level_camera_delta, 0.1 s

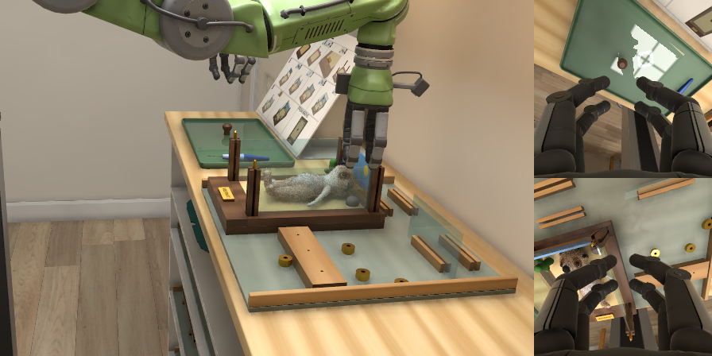R 173 314 988, -1 100 -1, 1 -1 -100, 15, tips 18 -15 146, 18 16 147, -18 16 147, -18 -15 146. L -69 299 1519, -6 100 -6, 69 0 -72, 32, tips 19 24 147, 18 -24 146, -18 -24 147, -18 24 147. Base. Camera 455, 2 34 94, 100 -7 0

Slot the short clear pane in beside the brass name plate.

R527501478500535500501t500500500i500500499m500500499r500499500 L501500500t500500500i500501500m500500500r500500500 B500500500
